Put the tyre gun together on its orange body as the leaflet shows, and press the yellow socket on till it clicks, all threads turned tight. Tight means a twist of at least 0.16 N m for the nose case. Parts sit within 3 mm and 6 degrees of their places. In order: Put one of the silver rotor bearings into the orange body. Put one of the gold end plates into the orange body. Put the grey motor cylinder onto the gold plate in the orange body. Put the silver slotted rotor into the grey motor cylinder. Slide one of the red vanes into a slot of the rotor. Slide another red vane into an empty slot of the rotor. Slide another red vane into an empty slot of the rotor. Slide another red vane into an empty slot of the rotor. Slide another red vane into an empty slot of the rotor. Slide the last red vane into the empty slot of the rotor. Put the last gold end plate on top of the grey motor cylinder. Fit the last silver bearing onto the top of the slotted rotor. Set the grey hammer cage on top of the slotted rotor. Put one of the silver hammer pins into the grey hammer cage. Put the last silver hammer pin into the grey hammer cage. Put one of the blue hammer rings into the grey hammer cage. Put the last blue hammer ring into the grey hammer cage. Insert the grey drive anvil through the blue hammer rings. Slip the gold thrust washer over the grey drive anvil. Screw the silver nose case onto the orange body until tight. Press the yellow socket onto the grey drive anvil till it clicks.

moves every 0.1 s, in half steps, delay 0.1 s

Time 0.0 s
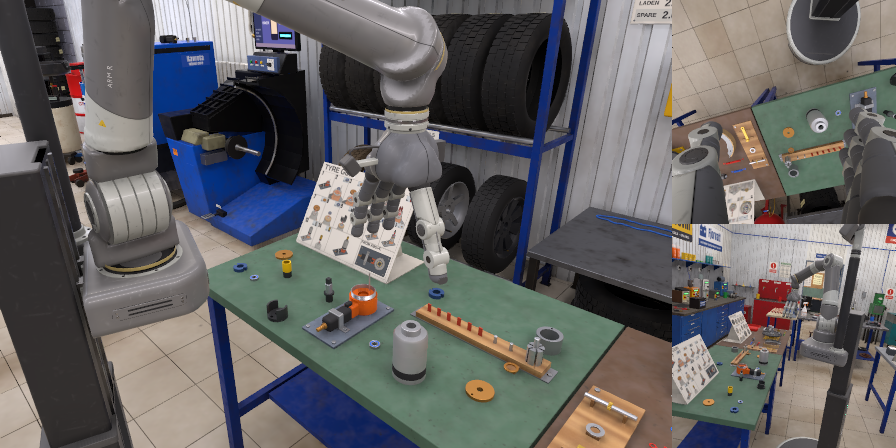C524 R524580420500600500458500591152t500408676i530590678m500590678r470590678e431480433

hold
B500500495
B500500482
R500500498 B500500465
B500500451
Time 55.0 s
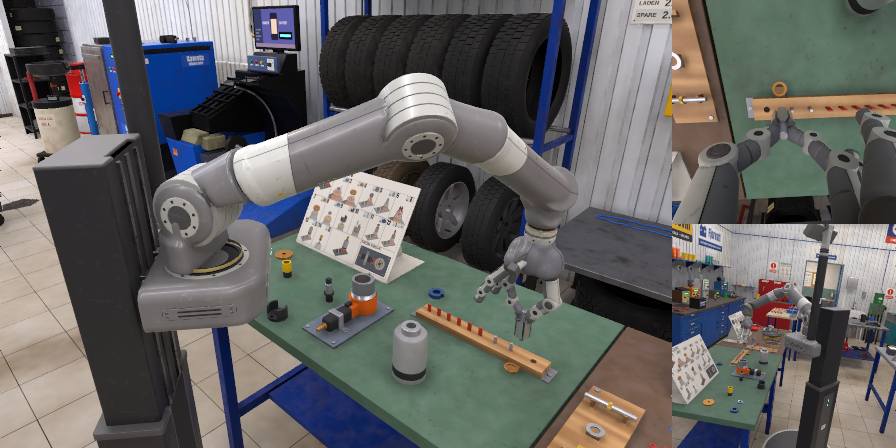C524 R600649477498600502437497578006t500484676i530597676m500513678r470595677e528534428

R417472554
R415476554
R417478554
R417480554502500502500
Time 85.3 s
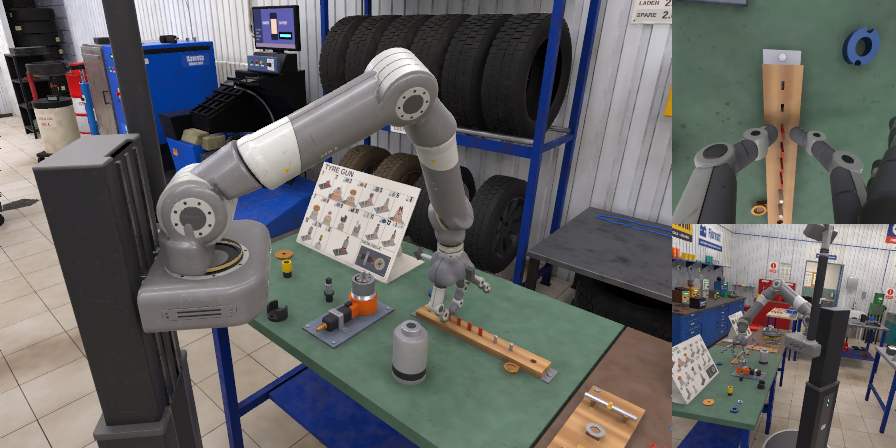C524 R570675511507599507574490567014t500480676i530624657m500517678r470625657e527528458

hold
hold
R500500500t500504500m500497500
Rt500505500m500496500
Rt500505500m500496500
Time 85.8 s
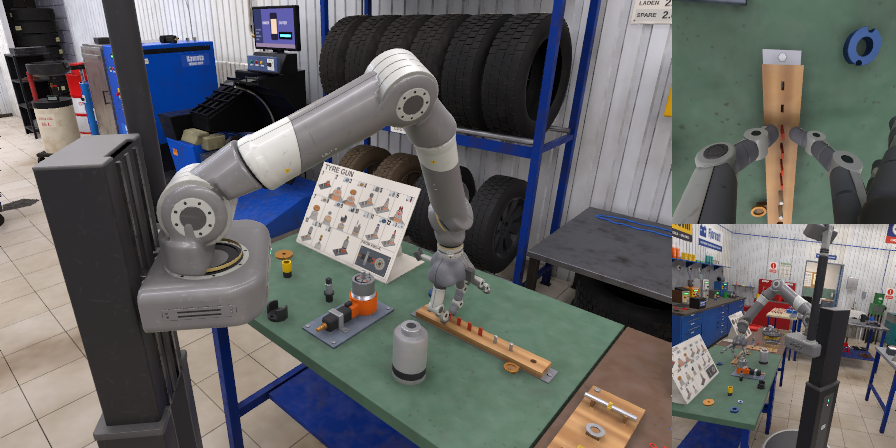C524 R570675511508599507574490567011t500482676i530624657m500516678r470625657e527529458

Rt500505500m500496500
Rt500505500m500496500
Rt500505500m500496500
Rt500502500m500495500
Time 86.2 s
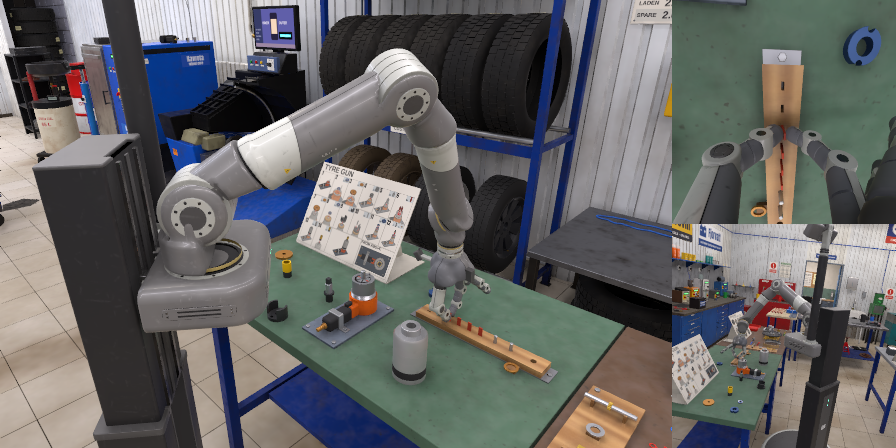C524 R570675511508599507574490567001t500487676i530624657m500512678r470625657e527529459

Rt500503499i500499501m500495498r500499501
Rt500507497i500495505m500489495r500493505
R500498500t500510495i500493506m500485492r500493506
R500494500i500493506r500492506
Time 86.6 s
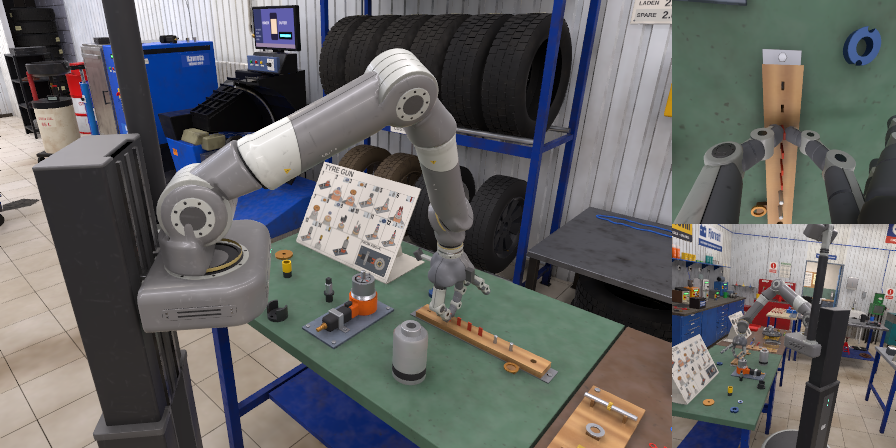C524 R570675511508599507574490567000t500488676i530622659m500510678r470620660e527529458

R500490500t500511495i500492506m500485493r500492506
R500486500i500492506r500492506
R500484500i500492506r500492505
R500480500i500492505r500492505
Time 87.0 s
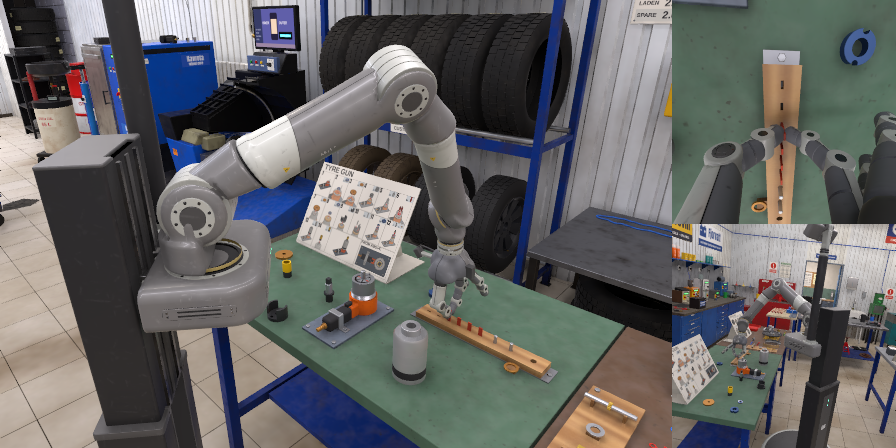C524 R570673511508599507574490567000t500489676i530612667m500510677r470611667e526527458

R500474500i500492505r500492505e495488486
R500468500r500492505
R500468498i500494503r500492504
R498472500
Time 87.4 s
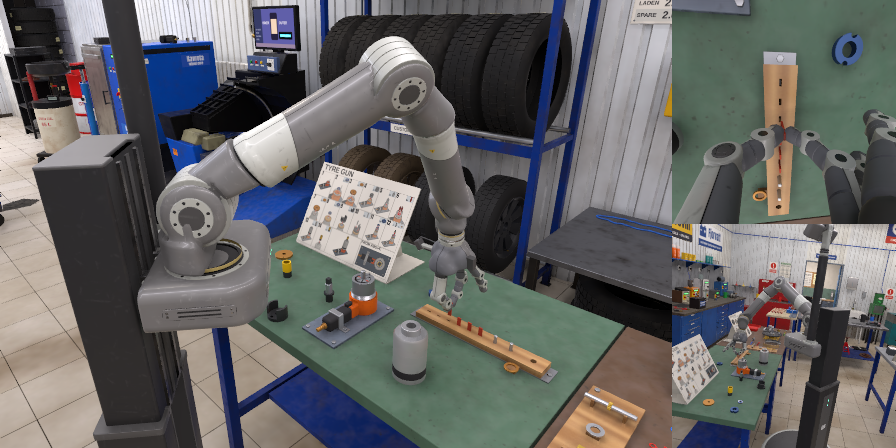C524 R570666511508599507574489567000t500489676i530604672m500510677r470601673e524524456

R500484500
R500496500i500496502r500497501
hold
hold
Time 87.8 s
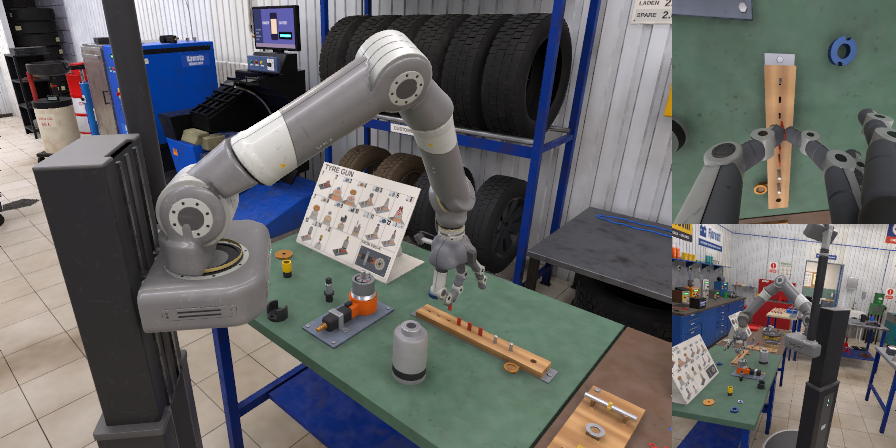C524 R570663511508599507574490567000t500489676i530599675m500510677r470596676e523522455

R496486502500496500500
R488468503500490500500i500498501
R472452507498482500500
R455442512498476500500
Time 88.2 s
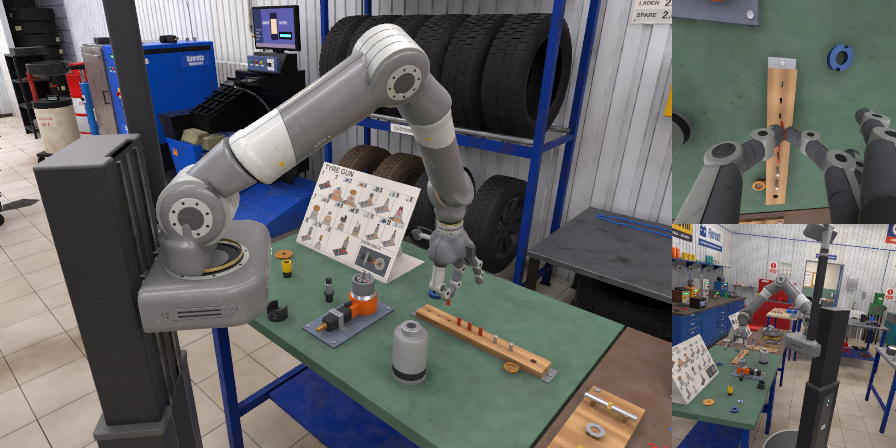C524 R568659512507599507570490571000t500489676i530596676m500510677r470595676e522519454

R439438521500468498500
R427440523500464498500
R421444522498462498500
R419450524498458500500
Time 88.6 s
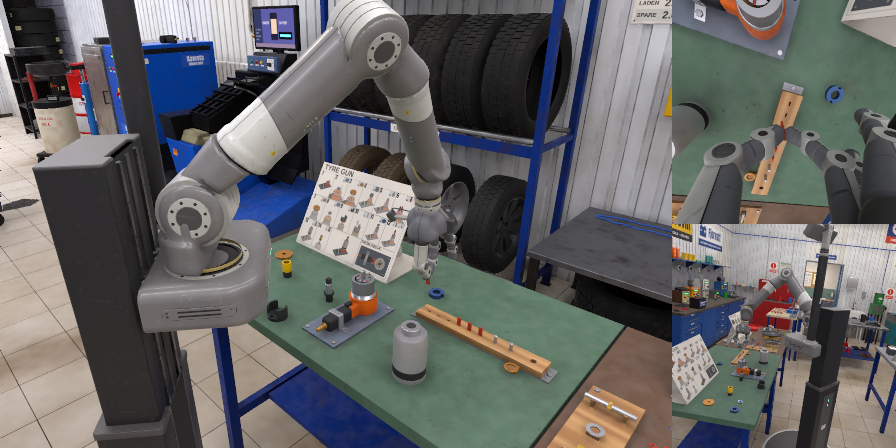C524 R554645516508599509550489586000t500489676i530596676m500510677r470595676e513508452

R415456526498458500500
R413464526500458498500e466468492
R409472528500458498500e472476495
R407484530500460500500e476480505
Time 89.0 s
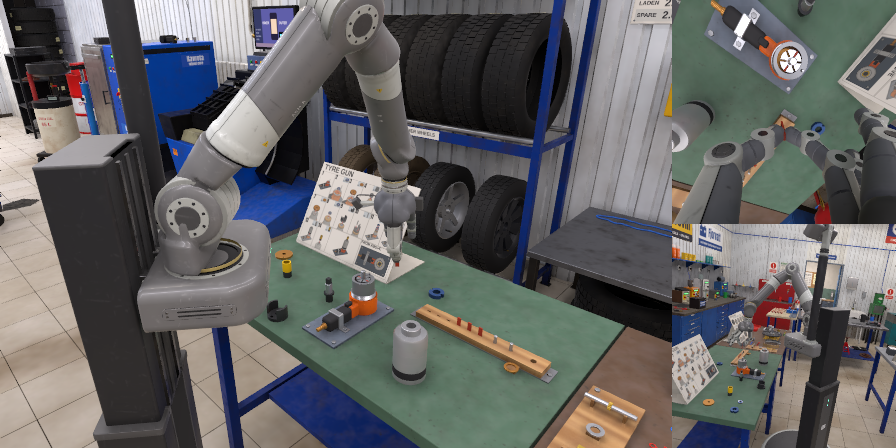C524 R534636522507599510519488598000t500489676i530596676m500510677r470595676e503498451

R409506530500460500500
R417526526500462500500
R439546517500470500500
R465556510502478500500
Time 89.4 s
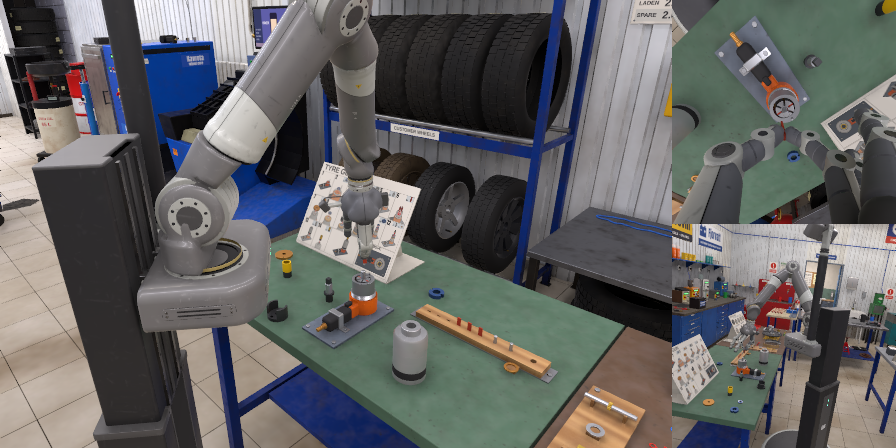C524 R515639529505599512489489599000t500489676i530596676m500510677r470595676e500496455

R484546505502484500500
R494530502500490500500
R498512500
hold
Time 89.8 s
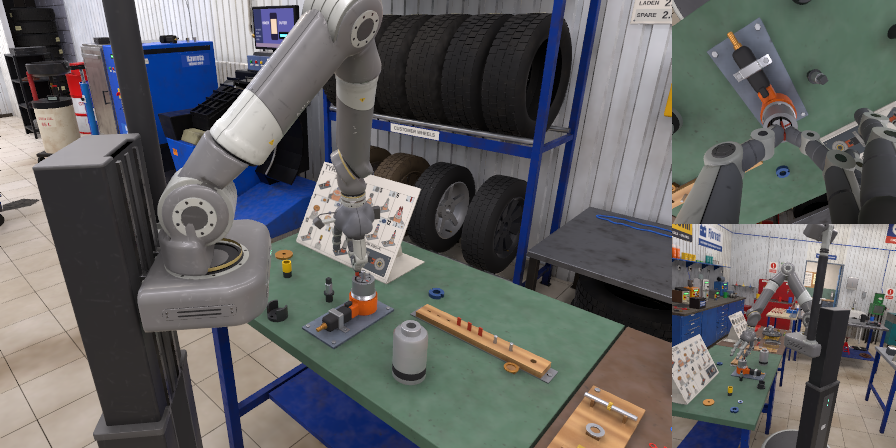C524 R512648530503599512478489597000t500489676i530596676m500510677r470595676e504500461

R500500498
hold
hold
R504502500
R506506500502502500500
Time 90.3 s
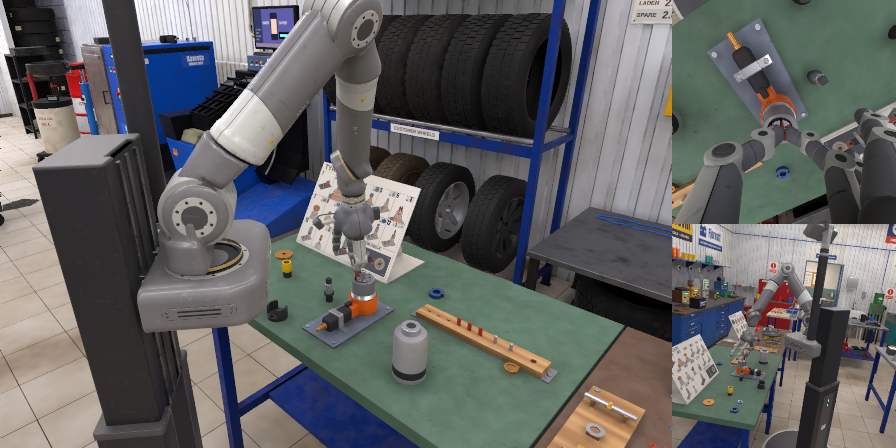C524 R512648530504599513479488597000t500489676i530596676m500510677r470595676e504500462

R504508500
R500508500
R500508502
R500508500
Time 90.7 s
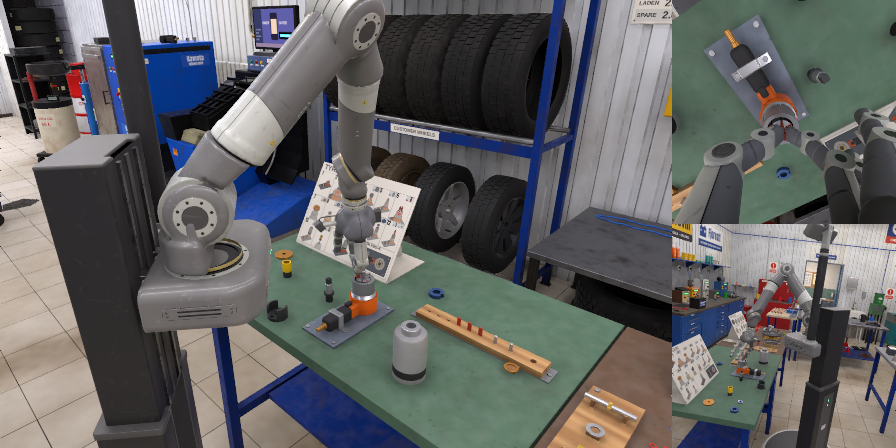C524 R512650530504599513480488597000t500489676i530596676m500510677r470595676e505501462

R500510500
R498510500
hold
R500500500
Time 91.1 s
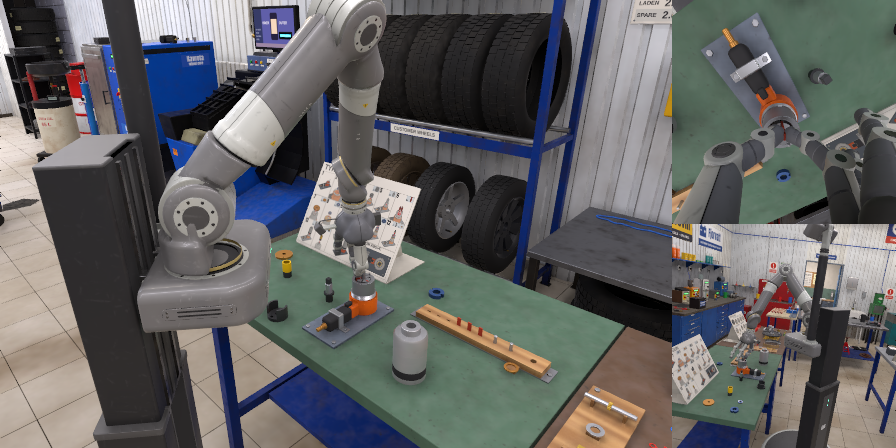C524 R512652530504599513480488597000t500489676i530596676m500510677r470595676e505502464

hold
hold
R502506500
R504514500
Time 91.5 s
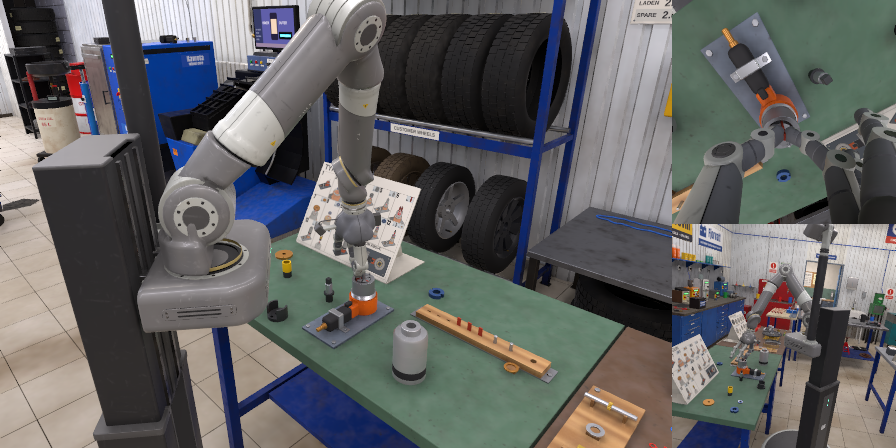C524 R512652530504599513480488597000t500489676i530596676m500510677r470595676e505502464

R502514500
R500510500t500508497m500489496
R500504500t500503499m500496499
Rt500499500m500501500
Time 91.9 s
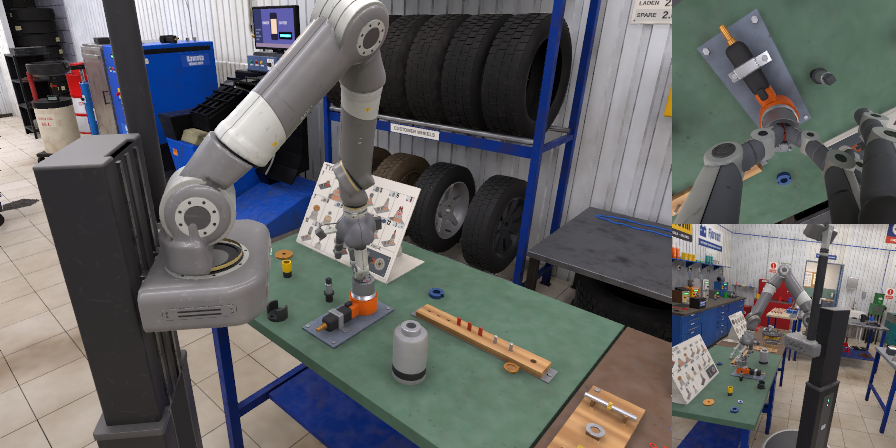C524 R513655530504599513480488597000t500489676i530596676m500510678r470595676e507504466

Rt500498500m500502500
Rt500496500m500503499
Rt500495500m500503499
Rt500493500i500514492m500504500r500514493
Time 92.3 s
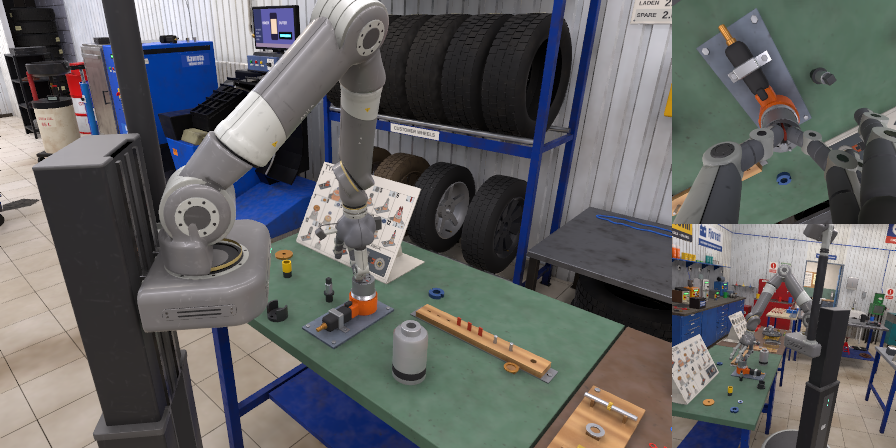C524 R513655530504599513480488597002t500487675i530596676m500513678r470595676e507504466

Rt500493500i500517490r500517491
Rt500494501i500516490r500516490
R500494498t500495501i500516489r500516489
R500486498i500513490r500513490
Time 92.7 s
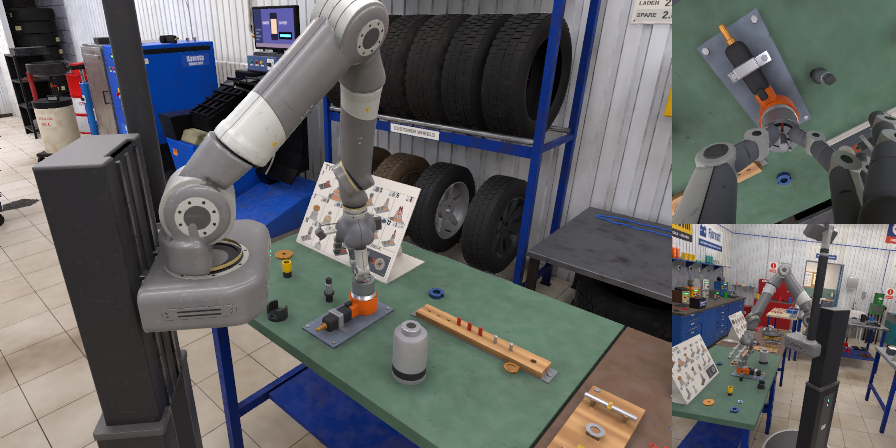C524 R513655530504599513480488597011t500482675i530611668m500516678r470610668e507504466

R500478500t500500501r500509493
R500474500t500502500i500503497r500503497
R500474500i500505496r500505496
R500478500
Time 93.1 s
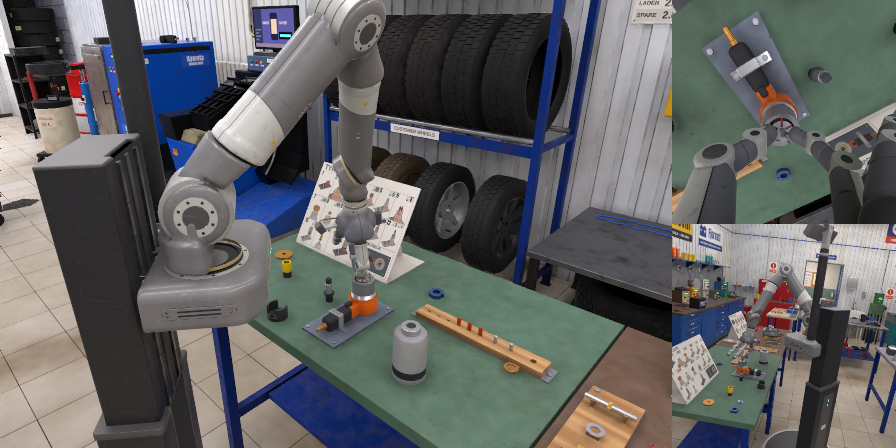C524 R513650530504599514480488597013t500480676i530621660m500516678r470621660e505501463

Ri500503497r500503497
R500498500
hold
hold
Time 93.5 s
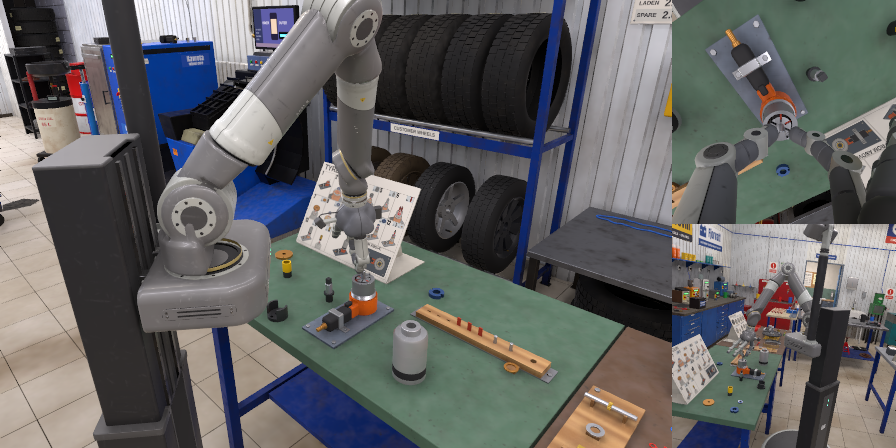C524 R513647530504599513480488597012t500481676i530625657m500516678r470625657e504500461

R512494495498506500500t500499500m500501500
R531488487498512500500
R555492478500520502500e513508469
R575500471500528502500e522516465
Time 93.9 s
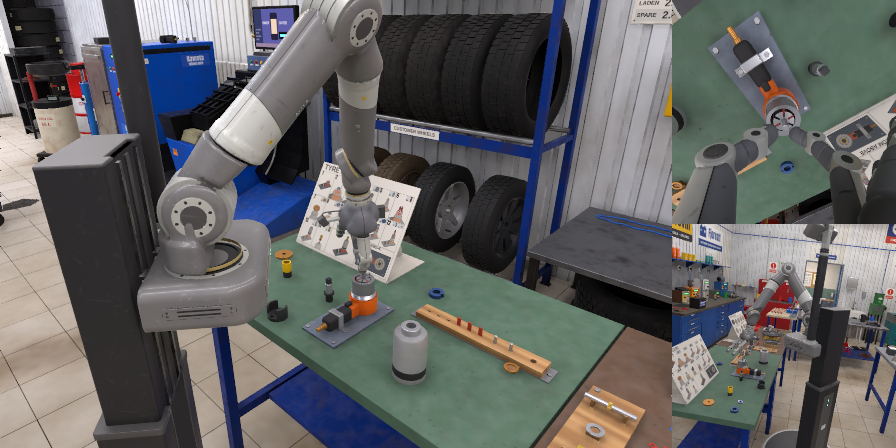C524 R516646529504599512484489598013t500480676i530625657m500517678r470625657e504500460

R590508464500536502500e525520473
R598514462500542502500
R598520462500546504500
R600524462500548502500
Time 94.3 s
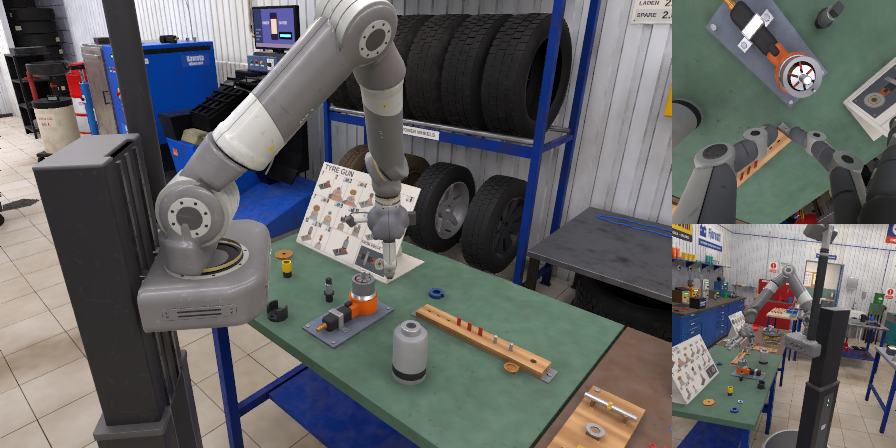C524 R535647521505599511511489599014t500480676i530625657m500517678r470625657e509504453

R598528462500546502500
R596532464500546502500
R594538464500546502500
R588544466500542500500
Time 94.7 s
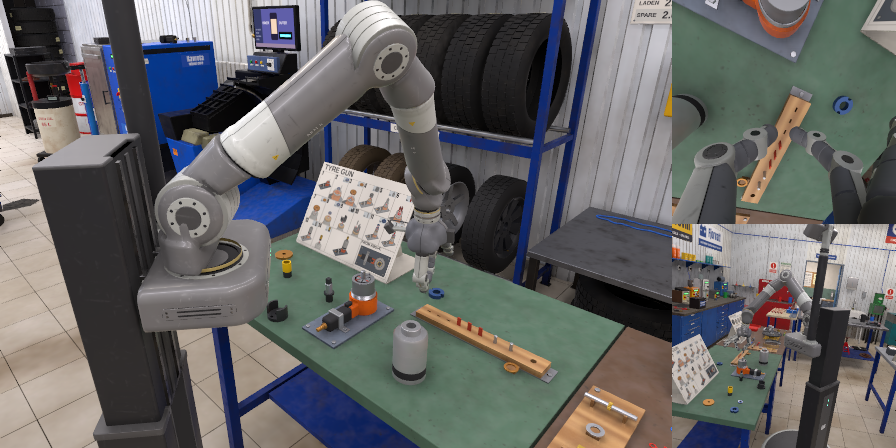C524 R557654513506599509546490588014t500480676i530625657m500517678r470625657e517512450

R573550471500534500500
R553550480500526500500
R529542489500518498500e520534505
R510528496500510498500
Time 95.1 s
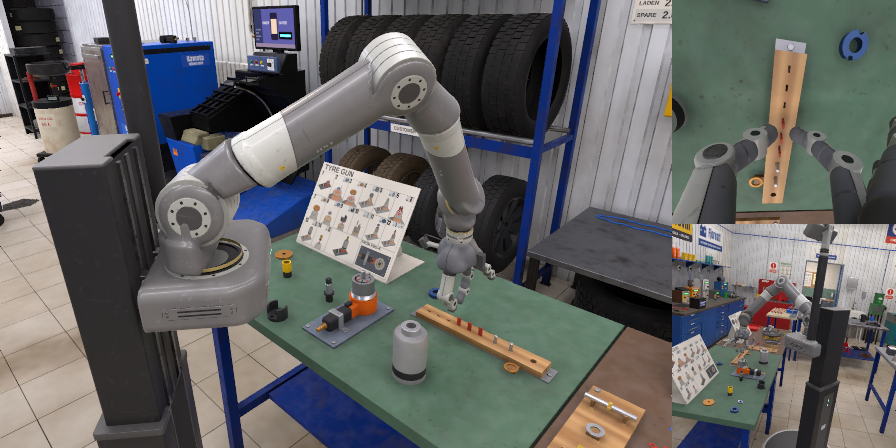C524 R574665506506600507569491572014t500480676i530625657m500517678r470625657e525524451

R502514500
hold
hold
hold
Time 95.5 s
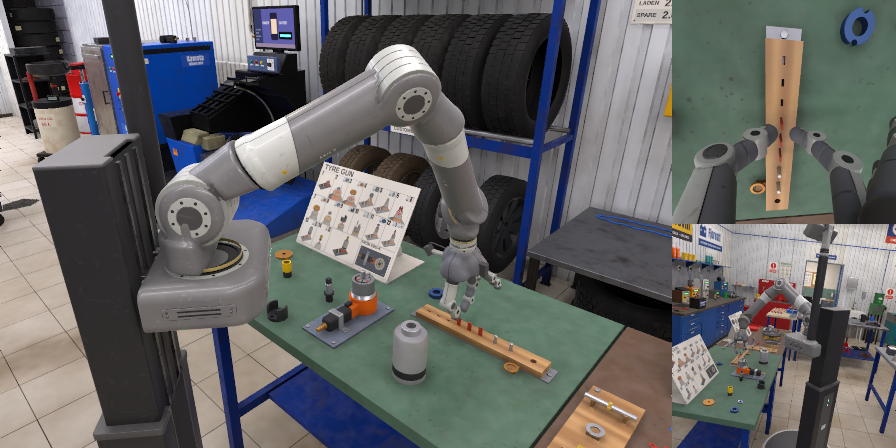C524 R575669506507600507572491569014t500480676i530625657m500517678r470625657e526527451

R500508498
R502518498
R502522498
R502520500
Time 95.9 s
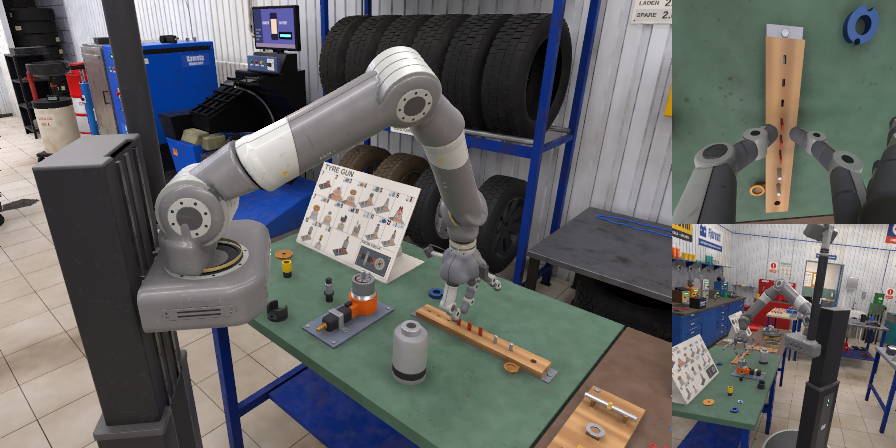C524 R575671506507600507572490569014t500480676i530625657m500517678r470625657e527528452

R500514500
R500510500
R500508500
R500506500
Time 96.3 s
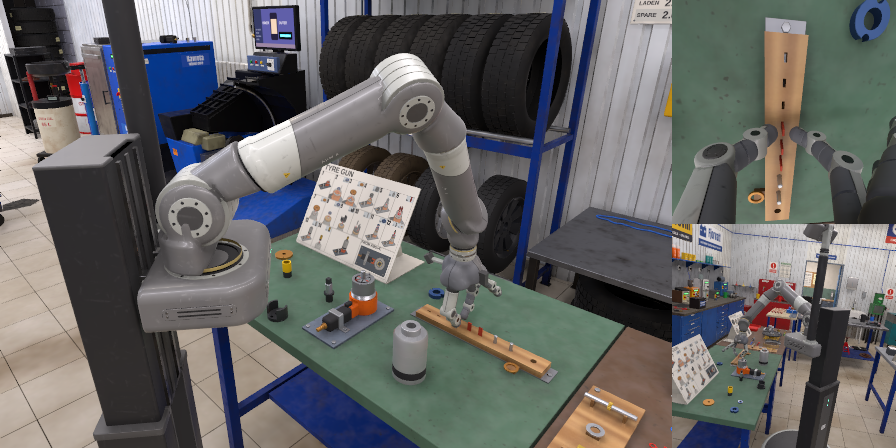C524 R576674505507600507572491569014t500480676i530625657m500517678r470625657e528530453

hold
hold
Rt500505500m500496500
hold
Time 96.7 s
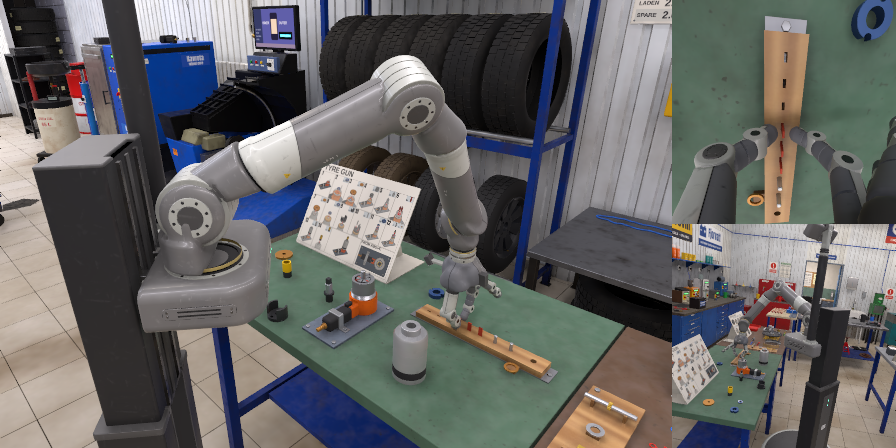C524 R576675505507600507572490569014t500480676i530625657m500517678r470625657e528531453

Rt500505500m500496500
Rt500505500m500495500
Rt500505500
Rt500505500m500495500
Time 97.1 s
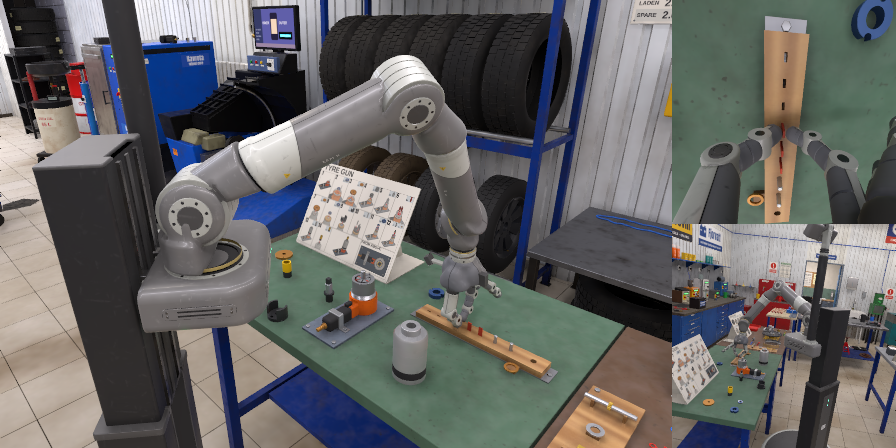C524 R576675505507600507572490569002t500486676i530625657m500512678r470625657e528531453

Rt500501500m500499500
Rt500504498i500498502m500493497r500497502
Rt500508496i500493506m500487494r500493506
R500498500t500510495i500493506m500484492r500493506
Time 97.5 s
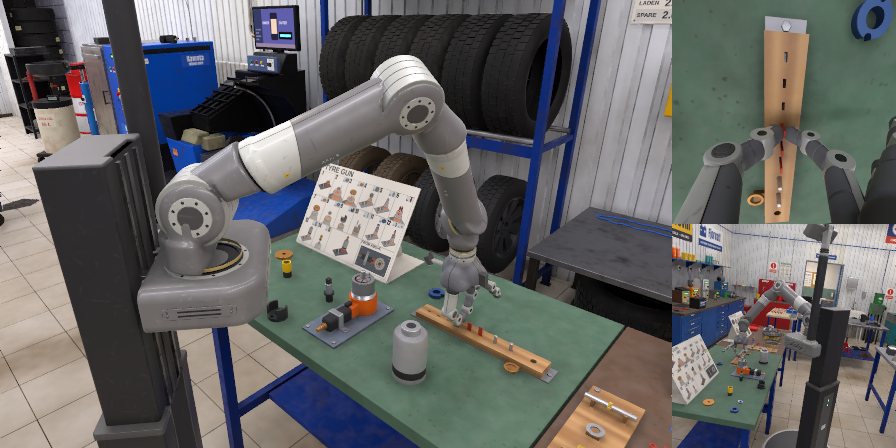C524 R576675505507600507572490569000t500488676i530624658m500510678r470623658e528531453

R500494500i500492506m500485493r500492506
R500490500t500510496i500492506m500484493r500492506
R498486500i500492506r500492506
R498484500i500492505r500492505
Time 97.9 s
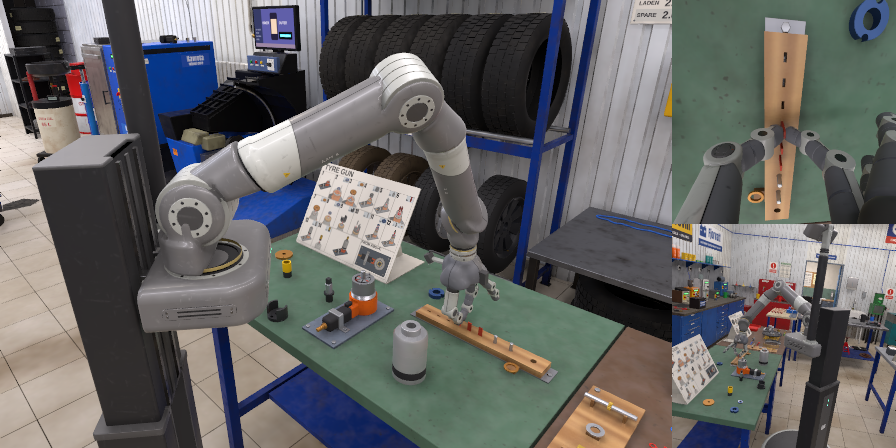C524 R576673505507600507572490569000t500489675i530614666m500509677r470613666e528530453

R500480500i500492505r500492505
R500474500i500492505r500492505
R500468500i500492505r500492505
R500468500i500493504r500492504
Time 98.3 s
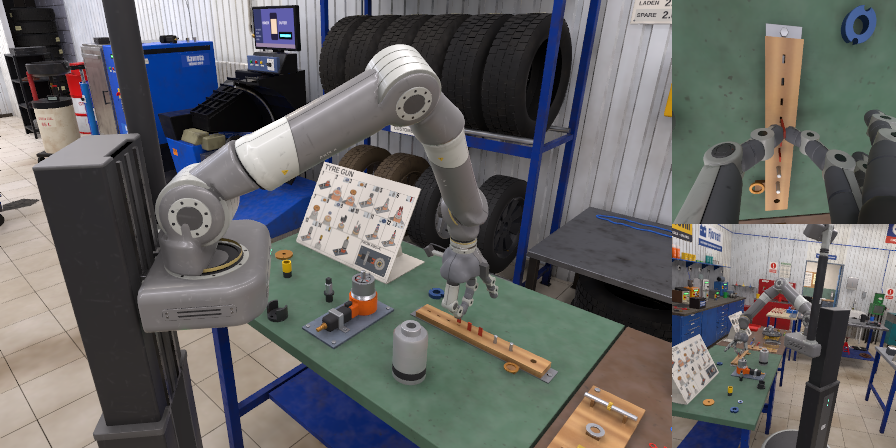C524 R576668506507600507572490569000t500489676i530604672m500509678r470604672e526527452

R500472500
R500484500
Ri500498501r500497501
hold
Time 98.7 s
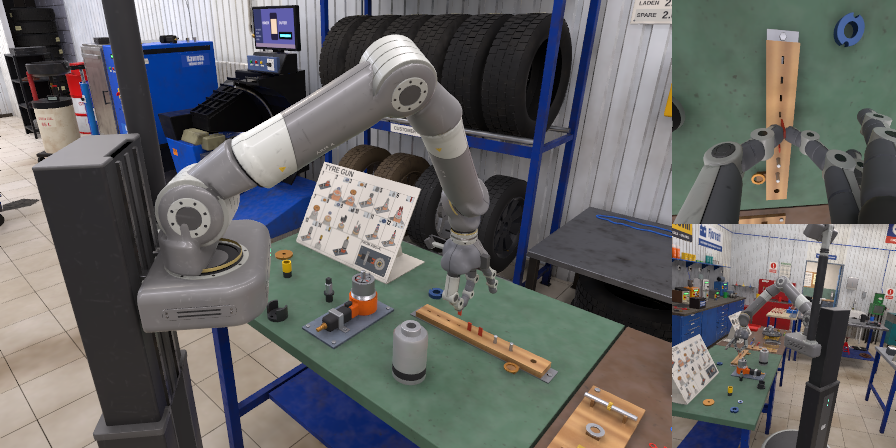C524 R576663505507600507572490569000t500489676i530598675m500509678r470596676e524523451

hold
R496486502500496500500
R488470505500488500500
R467460515500478500500
R449458524500470500500
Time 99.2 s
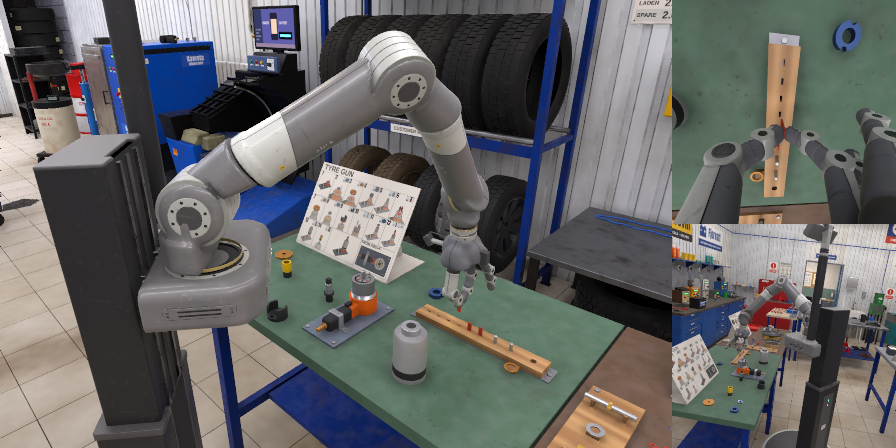C524 R574660506507600507569490572000t500489676i530598676m500509678r470595676e523521450

R434460533500462500500
R422466539500456500500
R416470538500454500500e478472497
R416476540502452500500
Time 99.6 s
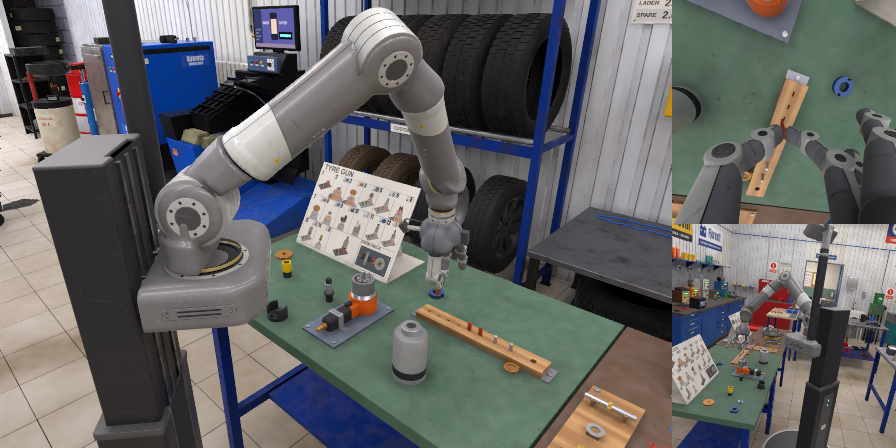C524 R560651513505599509546490588000t500489676i530597676m500509678r470595676e517513449

R416480540502450500500
R416484542500450502500
R412488542500452502500
R414494540500456500500
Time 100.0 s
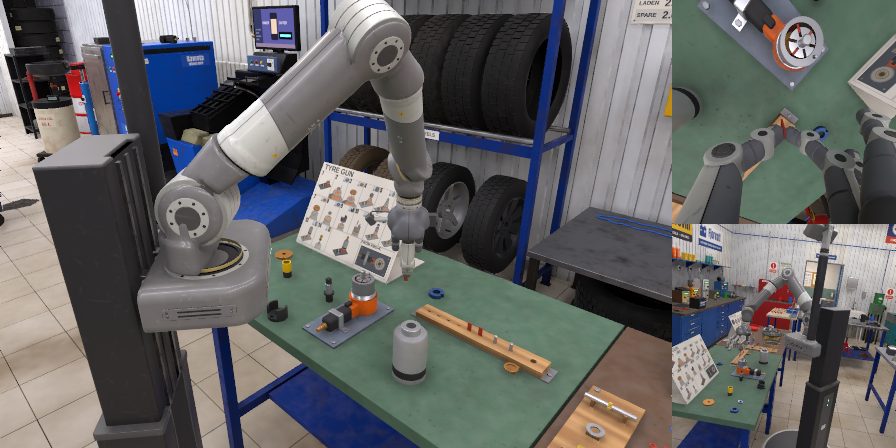C524 R541647522502599511509489599000t500489676i530597676m500509678r470595676e513508450

R426498535500464500500
R439504531500472502500
R459510520500482502500
R478512509500490502500
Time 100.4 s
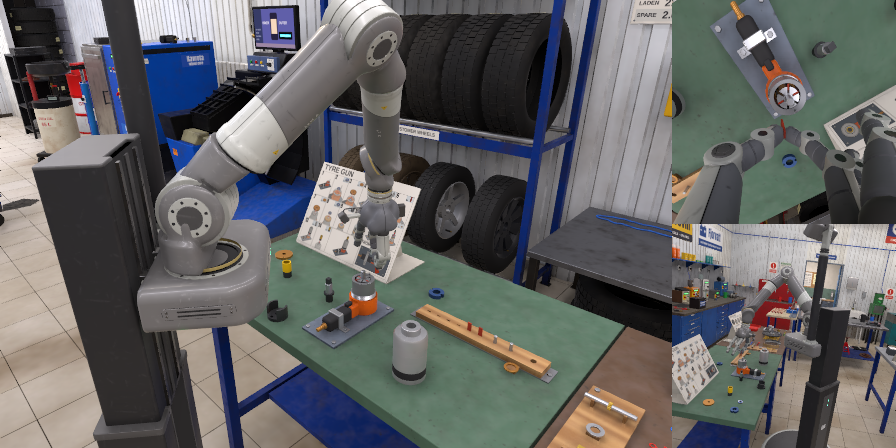C524 R524646531499599511480489597000t500489676i530597676m500509678r470595676e511506456

R490506504
hold
R500500500502500500500
hold
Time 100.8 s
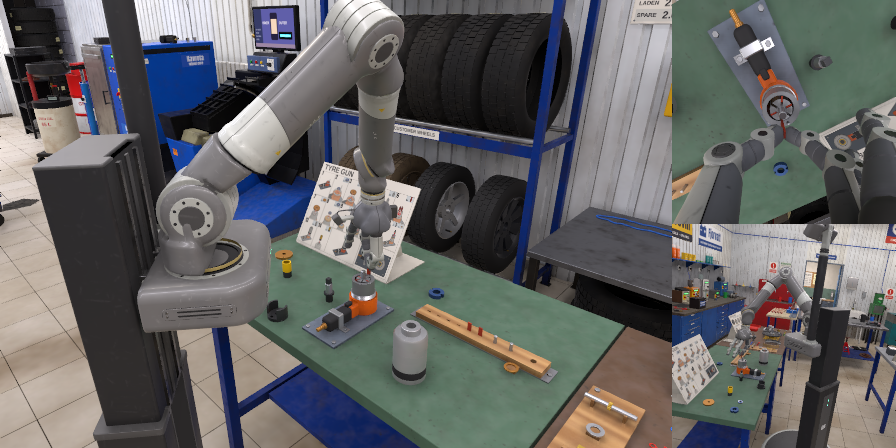C524 R521648532498599511476489596000t500489676i530597676m500509678r470595676e512507458

hold
R498502500
R496506498
R496506498
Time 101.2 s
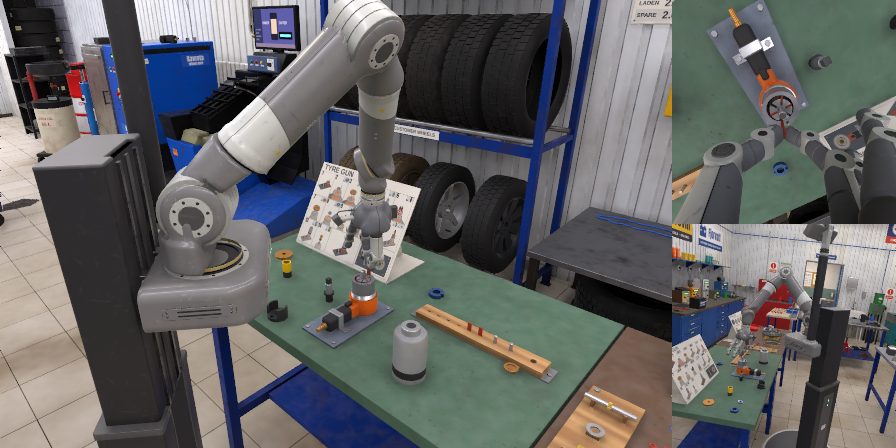C524 R521648532498599512476488596000t500489676i530597676m500509678r470595676e512507457

R498506500
R500508500
R500510500
R500508500
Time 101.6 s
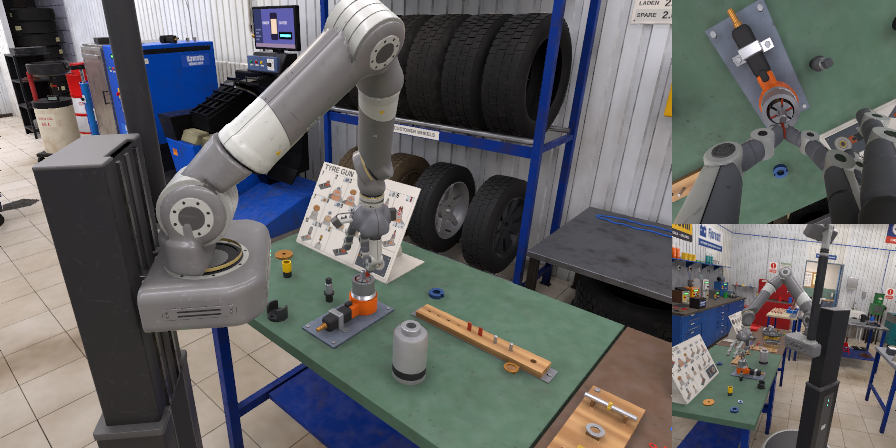C524 R520650532498599512476488596000t500489676i530597676m500509678r470595676e512508458

R500508500
R500506500
R500504500e504506498
R500502500e504506498
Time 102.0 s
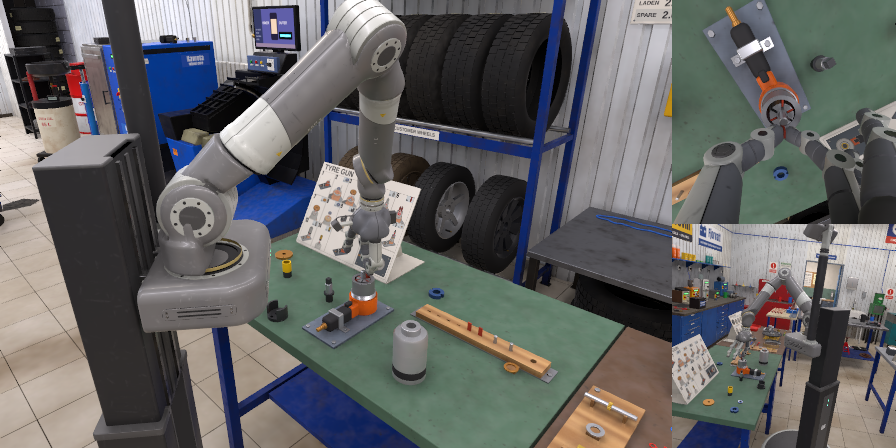C524 R520651532498599512476488596000t500489676i530597676m500509678r470595676e513509459

hold
hold
R500506500
R500510498t500507497m500488495
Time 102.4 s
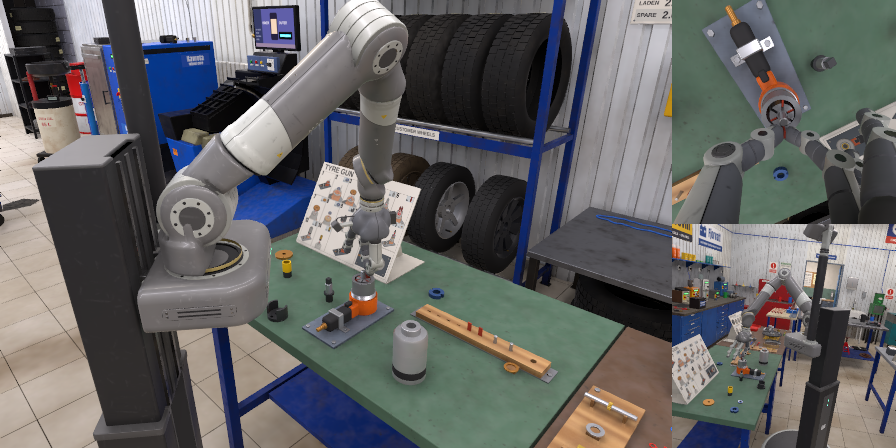C524 R520652532498599511476488596000t500489676i530597676m500509678r470595676e514509459

R500508500500498500500t500503499m500496499
Rt500499500m500501500
Rt500498500m500502500
Rt500497500m500503500
